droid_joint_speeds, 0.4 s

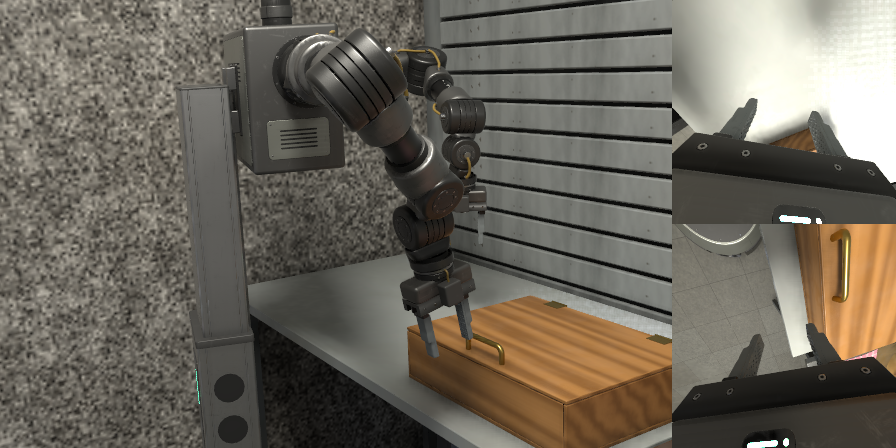R joints 72 99 -125 132 -30 -31 -3, 214 -476 182, 20 5 -98, 94 26 21, 60. L joints 89 1 -115 95 -71 -5 -107, 461 53 212, 4 10 -99, 93 -38 0, 72. Torso joints 932. Base. Camera -230 -1606 639, 22 95 -21, 97 -24 -6

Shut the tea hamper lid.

done
